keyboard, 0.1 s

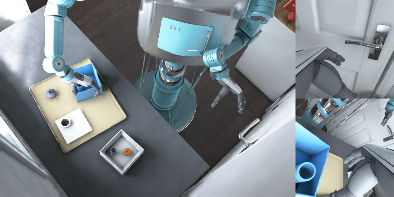R -196 1312 588, 1 97 -26, 100 0 1, 78, tips 15 0 124, 21 93 125, 4 94 125. L 415 1201 488, -13 72 -68, -98 0 18, 96, tips 15 12 123, 21 -106 124, 4 -106 125. Base. Camera 1460, 6 92 40, 100 -7 0

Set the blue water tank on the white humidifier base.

R> a8 r1 w10 k1 q4
